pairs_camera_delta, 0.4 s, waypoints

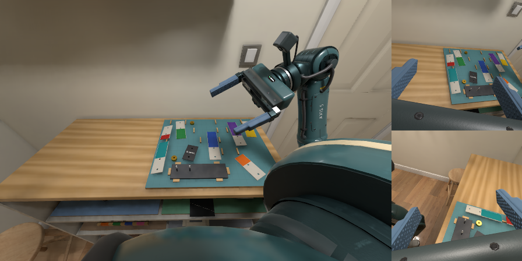R 71 -50 304, -89 45 9, -36 -80 47, 110. L -275 -41 120, 25 -25 93, 96 15 -22, 110. Base. Head -31 40. Camera 468, 0 -77 -64

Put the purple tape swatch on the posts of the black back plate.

R: position x=+11 y=+3 z=+23 rotation rx=+1.1 ry=-0.7 rz=-6.4 grip=-40 | base forward=+0 left=+0 turn_left=+0.0
